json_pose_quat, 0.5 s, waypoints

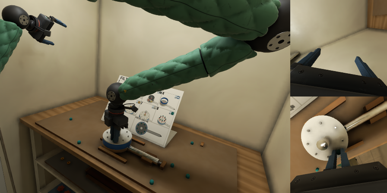R 356 -418 77, 0 0 -100, -74 -68 0, 14. L 664 -44 473, 93 -31 -22, 0 58 -82, 110. Base. Camera -244 -488 486, 95 -6 -32, -2 -99 12
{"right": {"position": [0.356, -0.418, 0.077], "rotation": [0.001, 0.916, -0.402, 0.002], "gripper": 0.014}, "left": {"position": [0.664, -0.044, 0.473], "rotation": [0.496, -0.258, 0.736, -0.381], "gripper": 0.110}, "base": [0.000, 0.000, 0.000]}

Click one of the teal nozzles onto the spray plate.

{"right": {"position": [0.357, -0.419, 0.074], "rotation": [0.000, 0.916, -0.401, 0.001], "gripper": 0.000}, "left": {"position": [0.666, -0.045, 0.473], "rotation": [0.495, -0.258, 0.737, -0.381]}}
